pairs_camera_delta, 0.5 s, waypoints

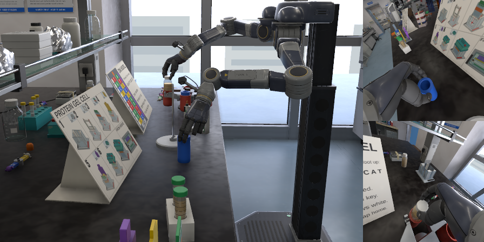R -72 -237 2151, -30 94 14, -62 -30 73, 27, tips 14 26 124, 23 68 125, 5 68 125, -10 43 56, -22 42 51. L 10 55 1424, -32 91 28, 21 -22 95, 42, tips 15 -17 124, 23 -75 126, 6 -74 126, -10 -40 66, -22 -40 59. Base. Camera 545, 0 -96 -28

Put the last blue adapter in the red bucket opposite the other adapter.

R: position x=+0 y=+30 z=+9 rotation rx=+0.0 ry=+0.0 rz=+0.1 grip=-13 thumb thumb_x=+1 thumb_y=+5 thumb_z=-1 index index_x=-1 index_y=-2 index_z=-1 middle middle_x=+0 middle_y=-2 middle_z=-1 ring ring_x=+0 ring_y=+0 ring_z=+0 little little_x=+0 little_y=+0 little_z=+0 | L: position x=+0 y=-3 z=+0 rotation rx=+0.0 ry=+0.6 rz=+0.2 grip=-20 thumb thumb_x=+5 thumb_y=-45 thumb_z=-17 index index_x=-2 index_y=+23 index_z=-7 middle middle_x=-1 middle_y=+21 middle_z=-9 ring ring_x=+0 ring_y=+0 ring_z=-3 little little_x=+0 little_y=+0 little_z=-3 | base forward=+0 left=+0 turn_left=+0.0
